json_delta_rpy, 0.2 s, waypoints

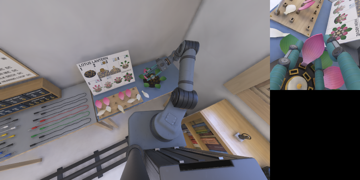R 508 24 92, -29 82 -50, 17 55 81, 54. Base. Head -4 61. Camera 5 164 759, 48 -3 -87, -7 -100 0

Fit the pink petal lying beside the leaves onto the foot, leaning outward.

{"arm": {"position": {"x": 0.9, "y": -1.1, "z": -6.0}, "rotation": {"roll": 0.0, "pitch": -0.3, "yaw": -0.3}, "grip": 0.33}, "base": {"forward": -0.1, "left": 0.3, "turn_left": 0.0}, "head": {"pan": -0.1, "tilt": -0.1}}
